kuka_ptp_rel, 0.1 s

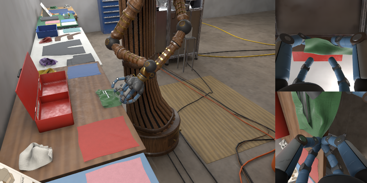R joints -13 -40 38 120 -16 -102 -26, 85 -621 876, -45 -50 -74, 88 -8 -47, 2, tips 0 -11 177, 11 1 177, 0 11 176, -10 -1 175. L joints -50 55 -124 60 64 23 -41, -46 -508 850, -62 -71 -34, 69 -29 -66, 77, tips 0 49 178, 46 0 177, 0 -47 177, -46 0 177. Torso joints 532. Base. Camera 715 -1546 1599, -42 75 -51, 88 47 -3

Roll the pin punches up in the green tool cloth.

R: GRIP(0.0)
L: PTP_REL {A1 0.44, A2 0.38, A3 -0.02, A4 0.92, A5 0.10, A6 -0.93, A7 -0.24}
L: GRIP(53.6)
L: SET_thumb({thumb_x 0.0, thumb_y -2.0, thumb_z -0.1})
L: SET_index({index_x -2.0, index_y 0.0, index_z -0.2})
L: SET_middle({middle_x 0.0, middle_y 2.0, middle_z -0.2})
L: SET_ring({ring_x 2.4, ring_y 0.0, ring_z 0.0})
